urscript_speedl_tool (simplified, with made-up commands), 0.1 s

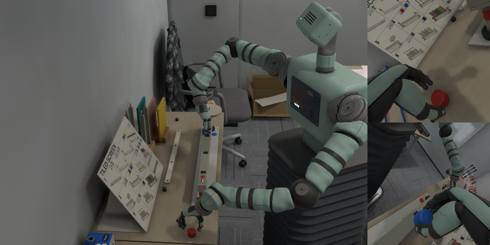R 56 950 1602, 0 100 -1, 16 -1 -99, 25, tips 13 19 104, 18 57 105, 3 57 105. L -19 1109 1187, 0 100 0, 94 0 -35, 45, tips 13 -10 104, 18 -68 105, 4 -68 105. Base. Camera 1146, -2 49 87, 100 4 0

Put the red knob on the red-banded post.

right: speedl(in_tool([0.000, 0.000, 0.000, 0.00, 0.00, 0.00]), a=5)
right: rq_move(223)
right: set_thumb([0.000, 0.000, 0.000])
right: set_index([0.000, 0.000, 0.000])
right: set_middle([0.000, 0.000, 0.000])
left: speedl(in_tool([0.006, 0.005, 0.077, 0.00, 0.00, 0.00]), a=5)
left: rq_move(110)
left: set_thumb([0.000, 0.000, 0.000])
left: set_index([0.000, 0.000, 0.000])
left: set_middle([0.000, 0.000, 0.000])
set_base([0.000, 0.000, 0.00])
